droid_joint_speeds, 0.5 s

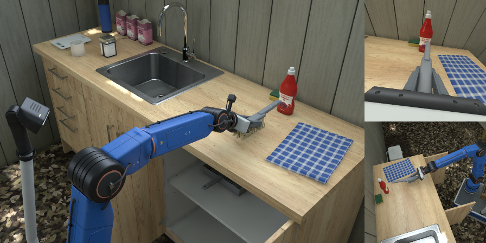R joints -48 10 92 -13 15 14, 871 569 981, 65 63 -44, 70 -72 0, 36. Camera 633 -709 1824, -4 83 -55, 100 4 -1

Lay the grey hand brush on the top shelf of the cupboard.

[0.00, -0.02, -0.03, 0.03, 0.04, -0.03, 1.00]
